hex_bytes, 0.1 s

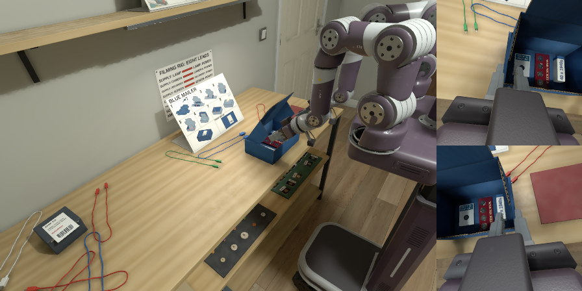R 344 596 1031, -55 66 51, 67 -1 74, 22. L 189 598 868, -56 66 50, 68 3 73, 22. Base. Camera 751, -5 58 81, 100 9 0

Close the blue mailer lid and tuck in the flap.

82F8047AA8037B7802C467F779F8098017C57EEC43800800800
